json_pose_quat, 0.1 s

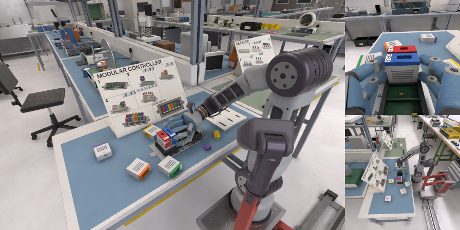R 601 194 55, 0 96 -26, 100 0 -1, 61, tips 18 -39 146, 18 38 146, -18 38 146, -18 -38 146. Base. Camera 137 493 520, 69 -46 -55, -57 -82 -4
{"arm": {"position": [0.601, 0.194, 0.055], "rotation": [0.431, -0.565, -0.559, -0.427], "gripper": 0.061, "thumb": [0.018, -0.039, 0.146], "index": [0.018, 0.038, 0.146], "middle": [-0.018, 0.038, 0.146], "ring": [-0.018, -0.038, 0.146]}, "base": [0.000, 0.000, 0.000]}

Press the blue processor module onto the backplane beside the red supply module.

{"arm": {"gripper": 0.073, "thumb": [0.018, -0.044, 0.146], "index": [0.018, 0.044, 0.146], "middle": [-0.018, 0.044, 0.146], "ring": [-0.018, -0.044, 0.146]}}
